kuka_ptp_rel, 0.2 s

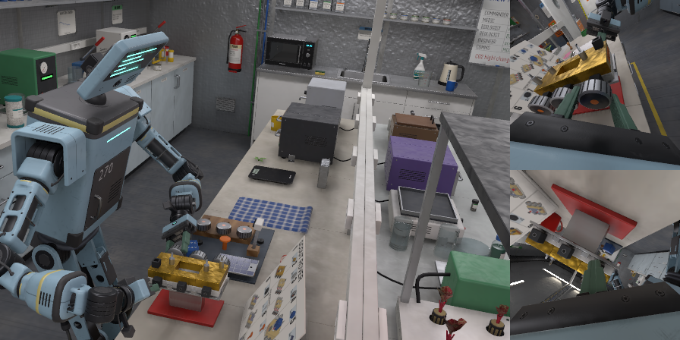R joints 10 55 5 88 125 -79 53, 407 -387 115, 28 91 -32, -77 1 -64, 0. L joints 60 11 -77 98 40 -28 148, 404 -198 119, 25 -91 -34, -77 2 -64, 54. Torso joints 500. Base. Camera 846 -1487 953, -16 92 -37, 98 20 9

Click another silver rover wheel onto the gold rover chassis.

R: PTP_REL {A1 -0.09, A2 -0.20, A3 -0.20, A4 1.01, A5 -0.32, A6 0.77, A7 0.62}
L: PTP_REL {A1 -0.23, A2 -1.16, A3 0.07, A4 -1.09, A5 -0.54, A6 0.09, A7 -0.28}
L: GRIP(44.3)
